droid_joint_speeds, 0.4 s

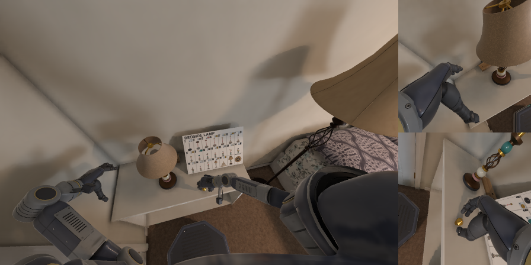R joints 74 31 -126 67 72 -23 -58, 349 -115 69, -1 0 -100, 50 87 -1, 36, tips 15 22 124, 24 73 125, 6 72 125, -10 41 66, -21 39 60. L joints 19 5 23 110 32 -94 -35, 393 315 343, -2 -21 -98, -100 9 0, 96, tips 15 22 117, 21 -115 120, 4 -117 119, -12 -117 115, -28 -113 96. Torso joints 820. Base. Camera 107 -17 937, 62 -15 -77, -23 -97 0

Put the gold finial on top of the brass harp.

[-0.16, -0.07, 0.17, -0.17, 0.13, -0.01, -0.17, 0.63, 0.000, 0.000, 0.000, 0.000, 0.000, 0.000, 0.000, 0.000, 0.000, 0.000, 0.000, 0.000, 0.000, 0.000, 0.000, 0.00, 0.00, 0.00, 0.00, 0.00, 0.00, 0.00, 0.00, 0.000, 0.000, 0.000, 0.000, 0.000, 0.000, 0.000, 0.000, 0.000, 0.000, 0.000, 0.000, 0.000, 0.000, 0.000, 0.000, 0.000, 0.000, 0.000]
